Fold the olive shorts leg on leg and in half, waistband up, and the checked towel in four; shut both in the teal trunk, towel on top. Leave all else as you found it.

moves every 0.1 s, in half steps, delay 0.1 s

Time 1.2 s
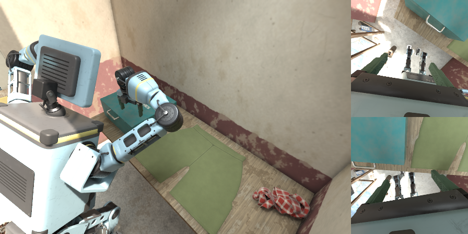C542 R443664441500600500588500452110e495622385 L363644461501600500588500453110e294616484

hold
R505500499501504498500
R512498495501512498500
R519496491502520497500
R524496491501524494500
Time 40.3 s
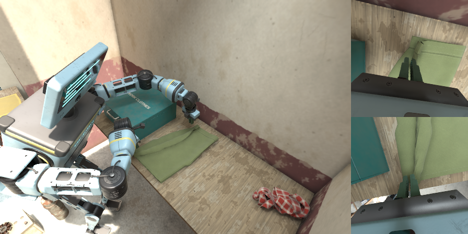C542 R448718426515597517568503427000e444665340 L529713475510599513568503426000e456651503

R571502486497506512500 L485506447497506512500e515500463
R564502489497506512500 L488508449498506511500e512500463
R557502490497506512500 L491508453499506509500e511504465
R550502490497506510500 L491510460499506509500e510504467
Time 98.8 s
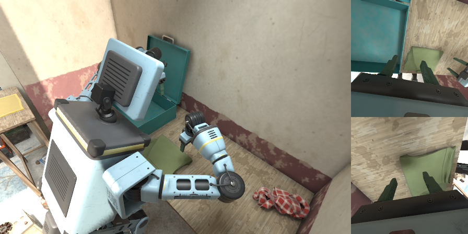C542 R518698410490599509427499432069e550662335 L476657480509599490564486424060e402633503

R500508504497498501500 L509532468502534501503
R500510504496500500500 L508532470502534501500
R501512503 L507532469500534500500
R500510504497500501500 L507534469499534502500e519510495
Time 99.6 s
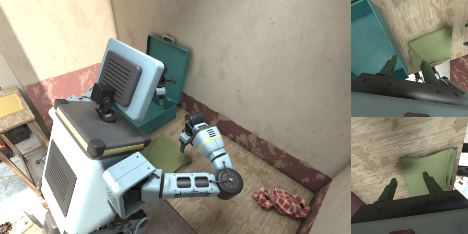C542 R518702412490599503428495431069e550664339 L480672467502599488517488402063e411640502

R500512504497500501500 L508532475500534500500
R501512505495500501500 L507532476500532500500
R501512505496500500497 L507532476501532498500
R500512504496500500500 L506532478500530500500
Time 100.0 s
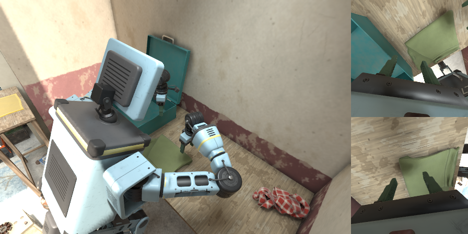C542 R518705413490600500428493431069e549665342 L482679461499599489491489401063e416644500

R500512504496498500500 L505532480500530500500
R501512505496498500500 L503532483500528500500
R501512505496500500500 L503532483500528500500
R500512504497500501500 L502534485500528500500
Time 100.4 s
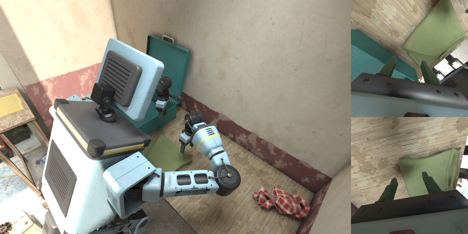C542 R518707414490599497429491431066e549666344 L483686457496599490469489405063e419649499

R501512503497500501500 L501534487500526500500
R501510503496500500500 L503534488498524499500e506512497
R500510504496498500500 L503532488498524499500
R500510504 L502534489499524502500
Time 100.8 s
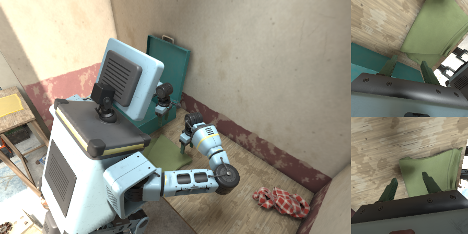C542 R518710415490599494429489431066e549667346 L484694454495599490451489413063e422652498

R501508503497500501500 L502536489499522502500
R502506504497500501500 L501532491497520501500
R500508504497500501500 L500532493497522501500
R500508504 L500534493499522502500
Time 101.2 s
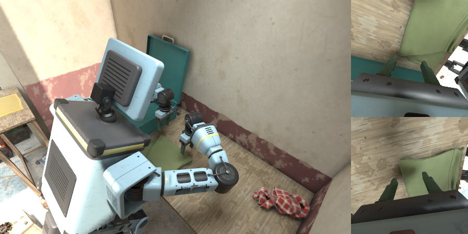C542 R518712416490599492429487431066e549667348 L484701452492599490437487423063e423657497

R501506503498500499500 L501532494499518502500
L499520497499510502500
L500506500
hold
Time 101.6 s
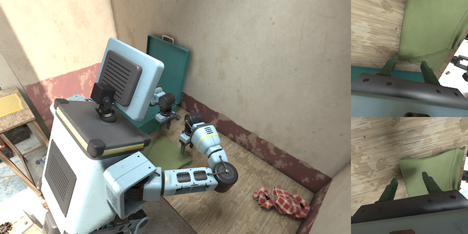C542 R518713416490599491429486431066e548668349 L484707451490599490429486430063e425660497

hold
R501510498 L499512502
R500522500 L499528502
R500532500 L499540502
R500536500 L501544503
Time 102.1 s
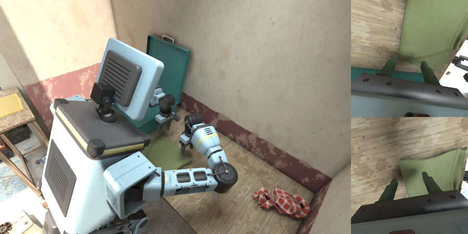C542 R518715416490599491429487431066e548669349 L484709451490599491429486430063e425662497

R500540500 L501546503
R498542499 L499548502
R500540500 L499548502e495520501
R500536500 L501546503e495518501
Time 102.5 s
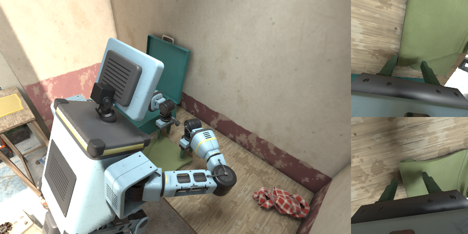C542 R518724416490599491429486431066e548673348 L484720452490599491430486430063e424668496

R500532500500500500500 L501538503e496518500
R500526500 L499530502e496516500
R500514500 L499518502e497508501
hold
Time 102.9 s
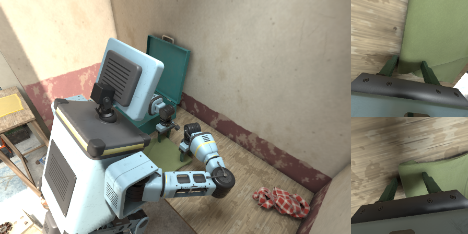C542 R518731416490599490429486431066e547676348 L484728452490599491430486430063e423671496

hold
R500500500
hold
R500504500 L501504498
R500506500 L501506498
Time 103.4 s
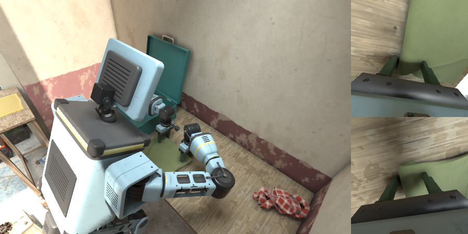C542 R518731416490599490429486431066e547677348 L484729452490599491430486430063e423672496

L500506500
hold
R500502500 L500500500498500499500
L500500500
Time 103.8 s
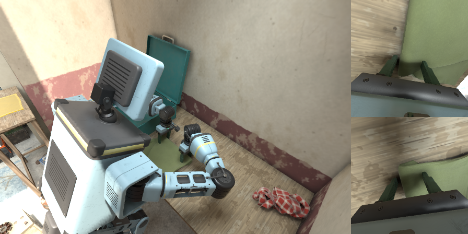C542 R518732416490599490429486431066e547677348 L484730452490599491430486430063e423672496

hold
R500506500 L500504500
R500508500 L500506500
L500506500
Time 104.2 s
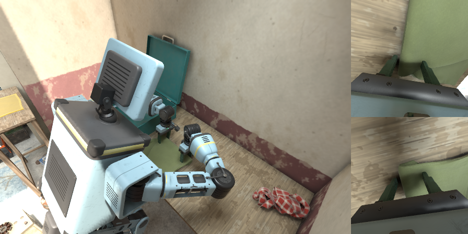C542 R518732416490599491429486431065e547677348 L484730452490599490430486430063e423673496

hold
hold
R497506498499500502492 L498504499500500500495
R496506495499500502485 L496504495500500500488
R494504494 L494504494
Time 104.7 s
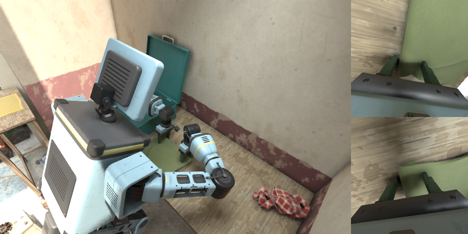C542 R518732416491599491429487431060e547677348 L484730452491599490430487430061e423673496

R494504494500500500492 L496502495500500500492
R494504494 L494502494
R495504492500500500493 L494502494500500500493
R495504492 L494502494
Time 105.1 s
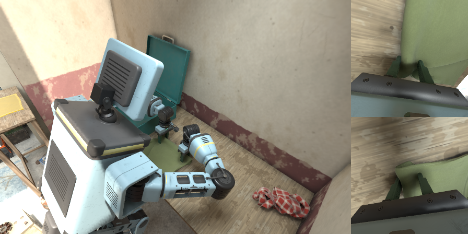C542 R517732415490599490429486431043e547677347 L482730451490599490430486430043e423673497

R494504494500500500493 L495502497500500500493
R494504494 L493502496
R494504494500500500492 L493502496502500501492
R494506494 L494502494
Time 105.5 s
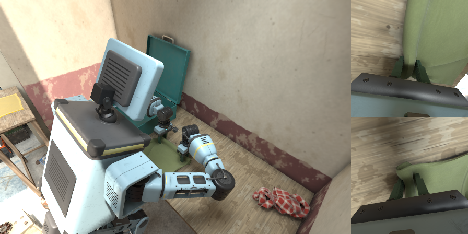C542 R516732414490599490429486431031e547677347 L481730450490599490429486431030e422673497

R495506492500500500490 L495504497500500500490
R495506492500500500490 L493504496500500500490
R495508492500500500490 L493506496502500501491
R496510495498500499491 L495506497502500501491
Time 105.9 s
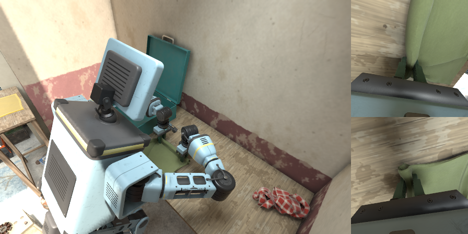C542 R514731413490599491430486430019e547677346 L480729449491599490429486431018e422673497

R498510496498500499492e501498498 L497508498500500500492
R498510496500500500492e501496498 L496510500499500502492
R498510496500500500492 L496510502501500503492
L496512502
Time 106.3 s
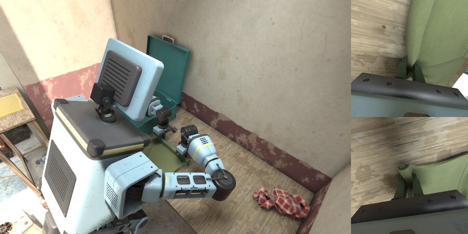C542 R514731412490599491429487430015e547676346 L480729448491599489429486431015e422673497

hold
R500512500
hold
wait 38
R499494497501500498500 L495496501503500499500
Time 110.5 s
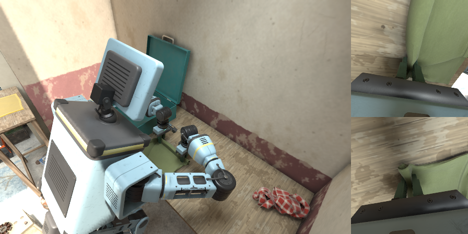C542 R514731412490599491429487430015e547676346 L480729448491599489429486431014e422673497

R498476496 L492480498504500498500
R498466496502500497493 L493468496506500497500
R498458496505500496493 L497458494
R499454495505500496494 L497454494504500498500e503468502
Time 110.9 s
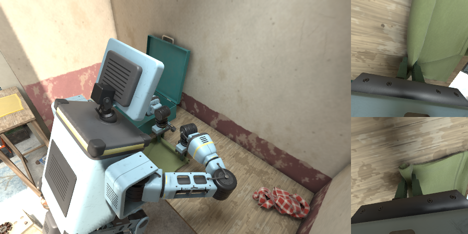C542 R513726412491599492429488430013e548674345 L479725447492599492429489430013e422671498

R500452496502500497500 L498454496502500497500e501466503
R499450497502500497500 L499450497502500497500
R499448497502500497500 L499448497504500498500
R499444497502500497500 L501444498504500498500
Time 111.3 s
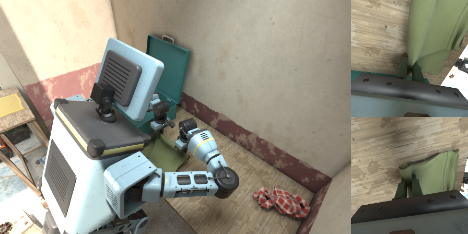C542 R513716411494600495429492430013e549669344 L478714446494600494429492430013e422664498

R499442497502500497500 L501442498502500497500
R501440498504500498500 L501440498502500497500
R502438497504500498500e502454497 L502438497504498498500
R500436496502500497500e501442498 L502436497504498498500
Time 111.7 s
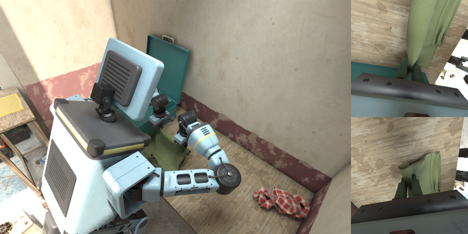C542 R513703410497600497429496430013e549663345 L478701445497600496428495430012e423657498

R500434496502500497500e499444497 L501436498504500498500
R501436498502500497500e497442498 L500436500504500498500
R501438498502500497500e496444495 L500436500e496444495
R501438498e492450498 L500438500501500498500e488432493
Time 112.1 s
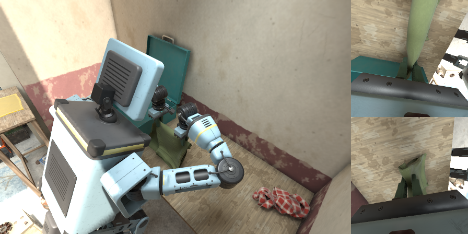C542 R513689410499600499428499430013e549651344 L479687445499600499429499430012e424649496

R500438500e491448495 L502440501e493442491
R498442499500498500500e491454499 L501444503e494456490
R499436502e488450497 L500436504e488442488
R498436503e486448501 L500436504e489448487
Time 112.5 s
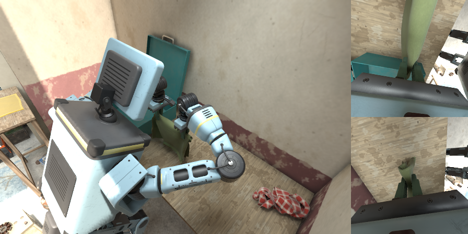C542 R513675410500600500429500430013e547640343 L479674445500600499429500430012e423636494

R499434506e485454505 L499434506e491456488
R498434508 L498434508e486448485
R498436508 L498436511502500501500e482446483
R497442510 L496442511e485460486
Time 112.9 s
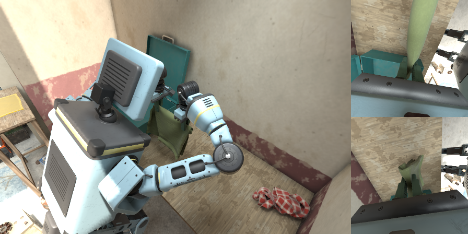C542 R513661411500600500429500430013e544630344 L478659446500600499428499430012e420625491

R497448510 L496448511
R494460510 L495460513
R493470512 L493470512
R491480515 L491480515
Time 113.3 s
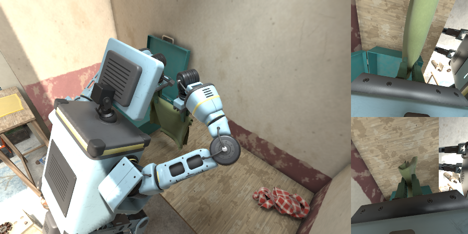C542 R512650413500600500429500430013e542624348 L477648448500600500428500430012e417618489

R487486518 L487486518
R481488521 L481488524
R477488528 L477488528
R472490532 L471490534
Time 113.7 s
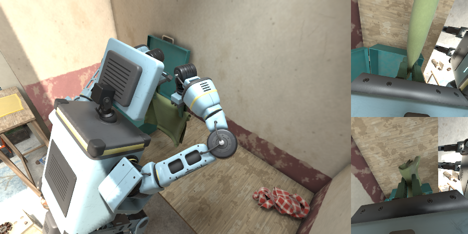C542 R509646417500600500429500430013e539621353 L474644452500600500428500430012e414618491

R467492536 L466492538
R464492541 L463494543
R459494546e474480545 L459494546e452504523
R455496548 L455494548502498501500e444498520
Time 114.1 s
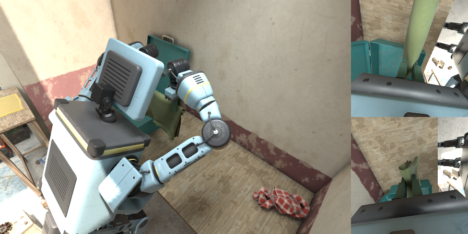C542 R502644425500600500429500430013e535619362 L467643460500600500428500430012e407619495

R454494550 L453494551e435490515
R452496553 L451496555e434500517
R454498550 L453496551e445510519
R470500531 L470500531e467510513
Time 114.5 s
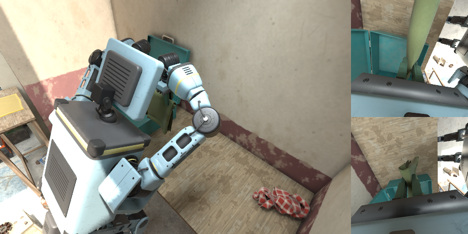C542 R493643434500600500429500430013e528615373 L458642469500600500429500430012e393619499

L489500510
hold
L504498498
hold
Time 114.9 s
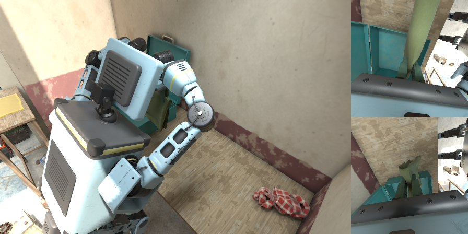C542 R488643440500600500429500430013e525614377 L453642475500600500429500430012e389620501

hold
hold
hold
hold
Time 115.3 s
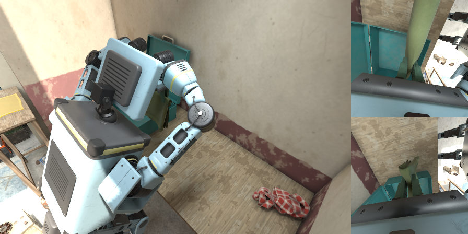C542 R488643440500600500429500430013e525614377 L453642475500600500429500430012e389620501

hold
hold
hold
hold
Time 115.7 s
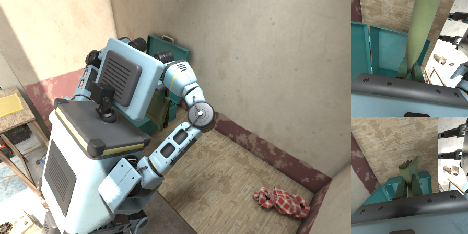C542 R488643440500600500429500430013e525614377 L453642475500600500429500430012e389620501

hold
hold
hold
hold
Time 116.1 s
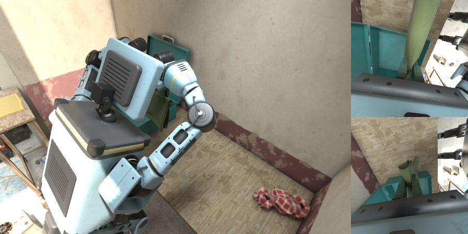C542 R488643439500600500429500430013e525614377 L453642475500600500429500430012e389620501

hold
hold
hold
hold
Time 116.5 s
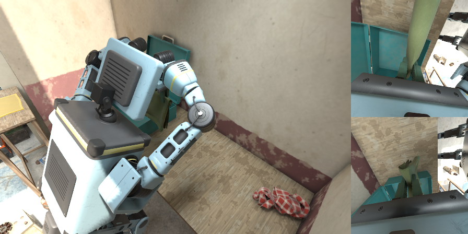C542 R488643439500600500429500430013e525614377 L453642475500600500429500430012e389620501

hold
hold
hold
hold
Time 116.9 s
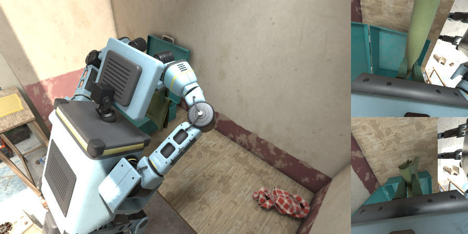C542 R488643439500600500429500430013e525614377 L453642475500600500429500430012e389620501

hold
hold
hold
hold
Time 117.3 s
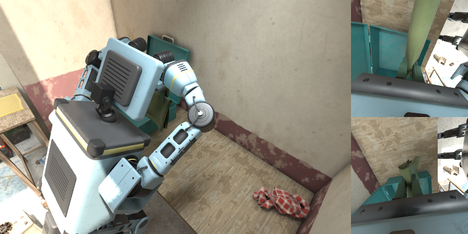C542 R488643439500600500429500430013e525614377 L453642475500600500429500430012e389620501

hold
hold
hold
hold
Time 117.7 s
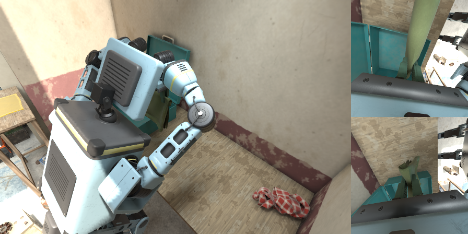C542 R488643439500600500429500430013e525614377 L453642475500600500429500430012e389620501

hold
hold
hold
hold
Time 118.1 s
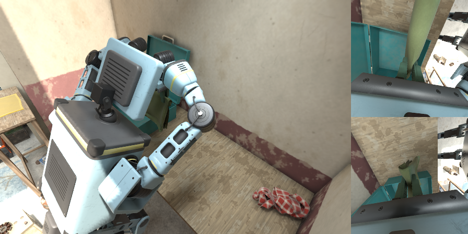C542 R488643439500600500429500430013e525614377 L453642475500600500429500430012e389620501

hold
hold
hold
B500501500
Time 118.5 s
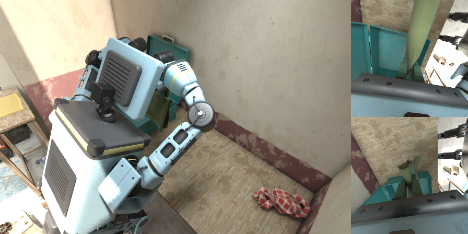C542 R488643439500600500429500430013e525614377 L453642475500600500429500430012e389620501

B499505500
B498510500
R496498502 B497515500
B496520500
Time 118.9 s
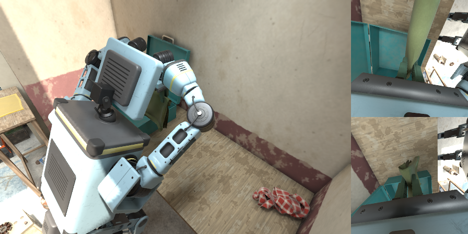C542 R486643440500600500429500430013e523614378 L452642476500600500429500430012e388620502

B496524500
B495528500
B494531500
B494533500
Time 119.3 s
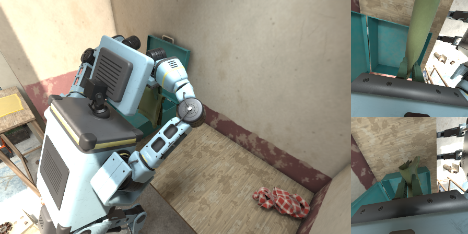C542 R478643447500600500429500430013e514614384 L443642482500600500429500430012e379620508

B494534501
B493536501
B493537500
B493537500
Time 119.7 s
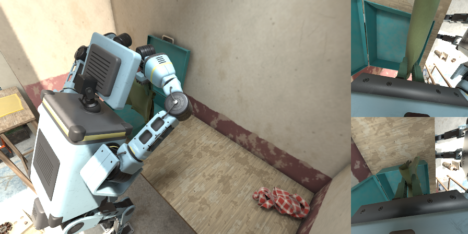C542 R465643456500600500429500430013e502614393 L430642491500600500429500430012e366620517

B493535500
B493534500
B494531500
B495528500
